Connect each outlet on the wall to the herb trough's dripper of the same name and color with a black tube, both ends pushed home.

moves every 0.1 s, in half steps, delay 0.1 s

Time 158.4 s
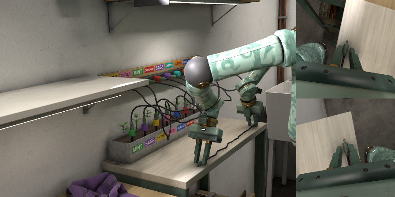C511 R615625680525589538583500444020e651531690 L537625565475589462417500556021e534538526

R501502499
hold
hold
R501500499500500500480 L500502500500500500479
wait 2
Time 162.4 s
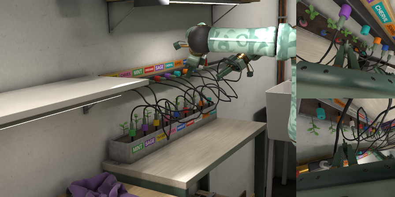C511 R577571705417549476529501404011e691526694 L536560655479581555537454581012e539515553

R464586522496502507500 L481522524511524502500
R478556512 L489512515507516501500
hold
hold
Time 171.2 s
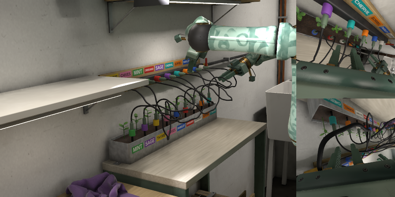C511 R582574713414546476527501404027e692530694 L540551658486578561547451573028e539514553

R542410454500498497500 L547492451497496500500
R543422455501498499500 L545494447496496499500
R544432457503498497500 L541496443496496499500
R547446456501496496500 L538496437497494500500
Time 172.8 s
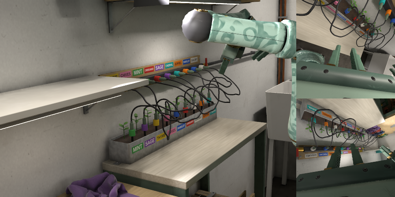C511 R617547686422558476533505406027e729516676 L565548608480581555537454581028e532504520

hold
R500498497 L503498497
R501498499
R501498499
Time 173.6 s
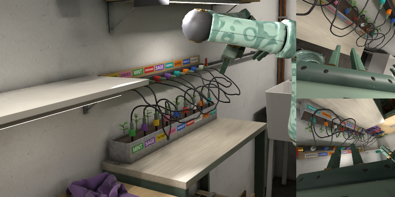C511 R617546686422558476533505406027e729516676 L565548608480581555537454581028e532504520

hold
hold
hold
hold
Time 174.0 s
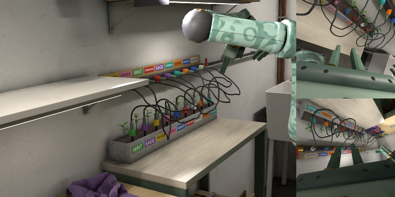C511 R617546686422558476533505406027e729516676 L565548608480581555537454581028e532504520

done
